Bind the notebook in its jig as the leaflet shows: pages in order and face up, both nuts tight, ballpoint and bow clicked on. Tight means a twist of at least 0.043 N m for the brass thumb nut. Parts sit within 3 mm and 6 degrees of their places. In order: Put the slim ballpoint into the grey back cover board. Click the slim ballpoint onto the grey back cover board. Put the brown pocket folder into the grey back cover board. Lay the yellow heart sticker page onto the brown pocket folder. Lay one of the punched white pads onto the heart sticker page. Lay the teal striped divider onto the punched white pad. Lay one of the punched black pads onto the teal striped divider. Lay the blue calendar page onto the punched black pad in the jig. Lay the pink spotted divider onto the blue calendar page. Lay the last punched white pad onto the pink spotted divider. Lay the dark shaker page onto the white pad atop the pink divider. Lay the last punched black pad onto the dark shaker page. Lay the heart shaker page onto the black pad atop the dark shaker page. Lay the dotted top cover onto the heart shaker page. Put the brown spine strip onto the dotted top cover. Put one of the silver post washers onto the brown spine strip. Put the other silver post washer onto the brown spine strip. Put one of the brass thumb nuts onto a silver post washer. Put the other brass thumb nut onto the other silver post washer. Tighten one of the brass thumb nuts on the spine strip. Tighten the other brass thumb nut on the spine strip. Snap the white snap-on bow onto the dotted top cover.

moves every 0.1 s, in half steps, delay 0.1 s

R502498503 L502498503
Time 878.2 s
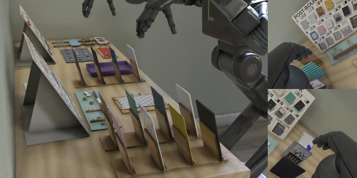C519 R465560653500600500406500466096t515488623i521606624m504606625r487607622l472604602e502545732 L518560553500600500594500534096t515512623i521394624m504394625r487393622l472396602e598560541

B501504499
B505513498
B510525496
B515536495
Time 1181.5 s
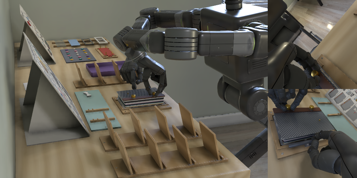C519 R505630624527595483454498411000t532578594i529610621m505540564r490537559l478538555e520576729 L518622585500600500400500504007t515466624i524445626m505444625r490457556l478458551e534563527

L502496499500490500500t500501500i500501500m500501500
L502496499500474500500i500499500m500499500e507496486
L502498499500456500500t500501500i500499500m500498500
L502498499501426502500t500501499i500498499m500498499e529498448
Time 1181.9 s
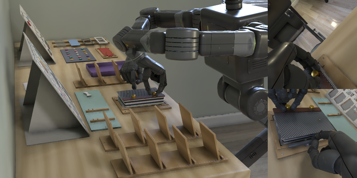C519 R505630624527595484454498411000t532578594i529610621m505540564r490537559l478538555e520576729 L518621585500600499401500488011t515468624i525443626m505442626r490457556l478458551e535563525

L502498499503402501500t500503499i500497499m500498499
L501498497502386499500t500505500i500491499m500494500r500502503l500501503e554496421
L502498499502382499500t500503501i499491500r500503504
L502498499500382500500t500500501i499496500m501496500r500502507l501502506e569480423
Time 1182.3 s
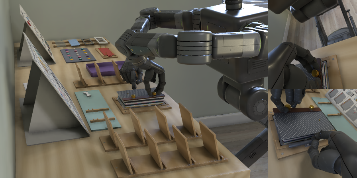C519 R505630624527595483454498411000t532578594i529610621m505540564r490537559l478538555e520576729 L518622585500600499432500426021t515472624i525435625m505436625r490459559l478459553e545562510

Ri497494503 L502498499501384502500
L502498499501386502500t500499500r500500504l500500503e569460444
L504498500501392502500l500500502
Ri497496502 L503496501503410501500r500500502l500500502e546424483
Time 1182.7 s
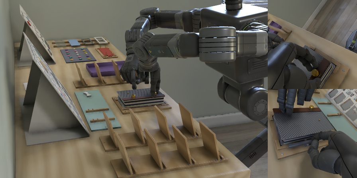C519 R505630624527595483454498411000t532578594i529609622m505540564r490537559l478538555e520576729 L518622585500600499502499400021t515471624i524435625m506435625r490460564l478460558e557555499

Ri497495502 L503498501503428501500
L500498500501442502500
Ri497496501 L503498501500446500500
L504498500500448500500e506442525
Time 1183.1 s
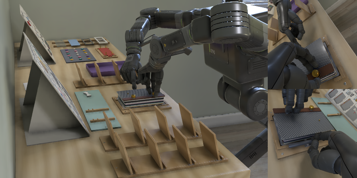C519 R505630624527595483454497411000t532578594i528609622m505540564r490537559l478538555e520577729 L518622585500600500544500410021t515471624i524435625m506435625r490460566l479460559e562540502

Ri497497500 L504498500500448500500e505482504
L503498501500446500500e498522489
Ri498495501 L500498500500444500500
Ri498494502 L499498498500440500500
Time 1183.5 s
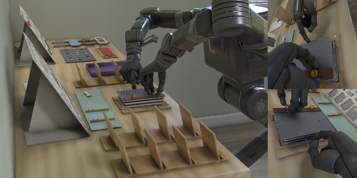C519 R505630624527595484454498411000t532578594i528610621m505540564r490537559l478538555e520576729 L518622585501600500573499432021t515471624i524435625m506435625r490460566l479460559e562541501

L500498500500424500500
L500498500501408502500e452512536
L501498502499394503500
L500498500498388501500e419492589
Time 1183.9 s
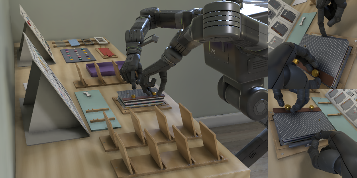C519 R505630624527595483454498411000t533578594i529610621m505540564r490537559l478538555e520577729 L518622585500600501598500482021t515471624i524435625m506435625r490460566l479460559e553544507

L501498502500384500500
L500498500500382500500e424496608
L503500501497396499500
L503498498497416499500
